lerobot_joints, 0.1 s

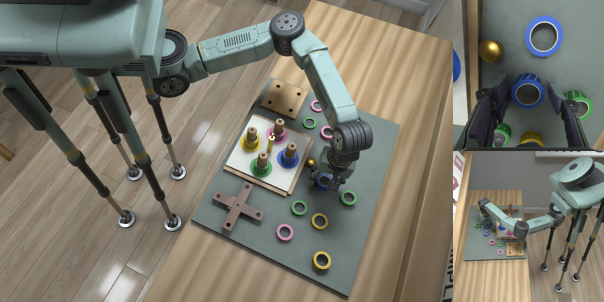R joints -17 106 89 92 74 90 30, 692 -275 898, 0 0 -100, 97 -25 0, 58. Torso joints 618. Base. Camera 419 -686 1819, -2 48 -88, 100 3 0
{"j1.pos": -16.6, "j2.pos": 105.8, "j3.pos": 89.5, "j4.pos": 91.7, "j5.pos": 74.0, "j6.pos": 89.9, "j7.pos": 29.6, "grip.pos": 48, "t1.pos": 617.6, "forward.pos": 0.0, "left.pos": 0.0, "turn_left.pos": 0.0}

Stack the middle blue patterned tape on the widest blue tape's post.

{"j1.pos": -16.6, "j2.pos": 105.8, "j3.pos": 89.4, "j4.pos": 91.7, "j5.pos": 74.0, "j6.pos": 89.9, "j7.pos": 29.6, "grip.pos": 33, "t1.pos": 617.7, "forward.pos": 0.2, "left.pos": 0.0, "turn_left.pos": 0.0}
